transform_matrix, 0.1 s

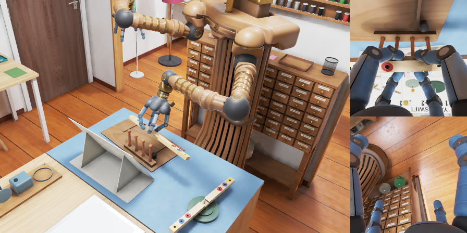R 321 -690 321, 1 0 -100, -78 -63 -1, 195, tips 0 -110 179, 109 0 179, 0 109 179, -109 0 179. L 613 178 170, 43 10 -90, -79 53 -32, 42, tips 0 30 179, 28 1 177, -2 -32 178, -32 -1 178. Base. Camera 1244 1352 1204, -45 -68 -58, -85 52 5
right matrix: 0.628 -0.778 0.008 0.321 -0.778 -0.628 0.002 -0.690 0.004 -0.007 -1.000 0.321; gripper: 0.195; thumb: 0.000 -0.110 0.179; index: 0.109 0.000 0.179; middle: 0.000 0.109 0.179; ring: -0.109 0.000 0.179
left matrix: -0.438 -0.788 0.433 0.613 -0.844 0.526 0.104 0.178 -0.310 -0.320 -0.895 0.170; gripper: 0.042; thumb: 0.000 0.030 0.179; index: 0.028 0.001 0.177; middle: -0.002 -0.032 0.178; ring: -0.032 -0.001 0.178
base: 0.000 0.000 0.000

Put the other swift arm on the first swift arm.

right matrix: 0.628 -0.778 0.010 0.321 -0.778 -0.628 0.000 -0.690 0.006 -0.007 -1.000 0.322
left matrix: -0.410 -0.760 0.505 0.610 -0.835 0.536 0.128 0.229 -0.368 -0.369 -0.854 0.186; gripper: 0.028; thumb: 0.000 0.022 0.175; index: 0.021 -0.005 0.174; middle: 0.003 -0.022 0.174; ring: -0.022 0.005 0.173
